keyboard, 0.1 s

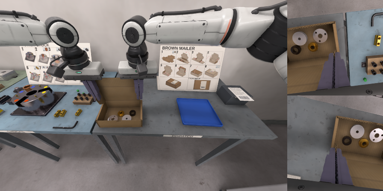R -19 307 325, 0 100 9, -100 1 -4, 2. L -214 309 319, 0 100 9, -100 0 -2, 2. Base. Head -5 43. Camera 457, 0 68 73, 100 0 0

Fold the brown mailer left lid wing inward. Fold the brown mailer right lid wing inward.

R> f6 s6 i5 e1 L> a1 f6 s5 i5 q1
